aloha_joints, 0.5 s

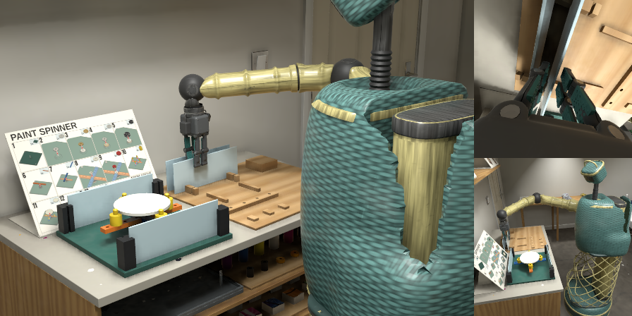R joints 98 27 81 84 100 87 -42, 836 -49 102, -4 -1 -100, -99 -13 4, 24. Torso joints 614. Base. Camera -879 1062 731, 77 -57 -29, -60 -80 -1
[1.718, 0.467, 1.410, 1.460, 1.740, 1.519, -0.726, 0.21, 0.614, 0.000, 0.000, 0.000]

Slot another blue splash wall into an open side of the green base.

[1.715, 0.467, 1.407, 1.460, 1.739, 1.514, -0.727, 0.00, 0.614, 0.000, 0.000, 0.000]
